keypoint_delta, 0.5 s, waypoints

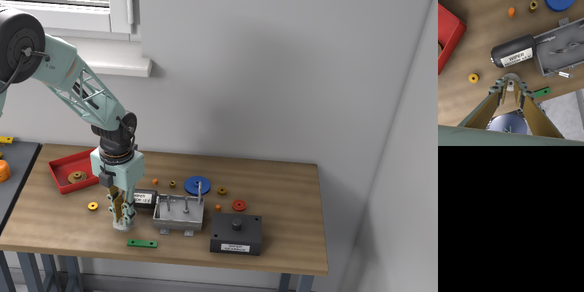R -217 1201 1071, 0 100 0, 85 0 -52, 19. Camera 1237, 3 65 76, 100 -5 0

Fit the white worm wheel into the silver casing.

R525413507519501494482500506
